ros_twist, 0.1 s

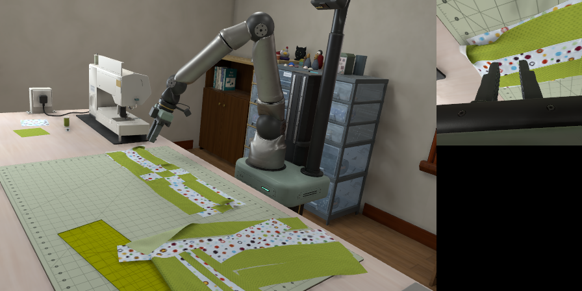R 440 -225 78, 34 -14 -93, 21 97 -7, 25. Camera 1086 1019 497, -59 -75 -29, -80 59 10

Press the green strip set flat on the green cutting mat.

twist: {linear: {x: -0.009, y: -0.186, z: -0.030}, angular: {x: 0.13, y: -0.08, z: -0.29}}
gripper: {position: 0.025}
